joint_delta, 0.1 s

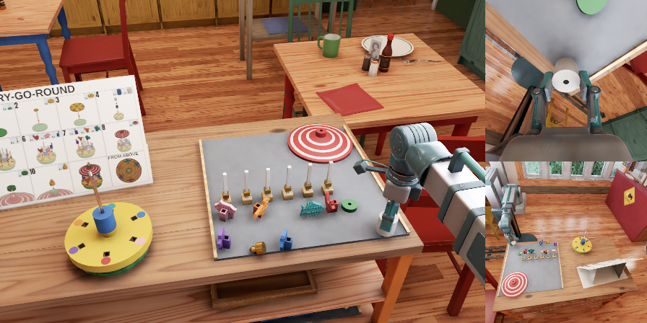R joints 88 90 43 50 0 -90 -48, 68 -553 906, 0 0 -100, -65 -76 0, 42. Torso joints 643. Base. Camera 526 73 1649, -13 -77 -63, -98 18 -1

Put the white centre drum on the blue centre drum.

R486545502502500455514491 B500500500
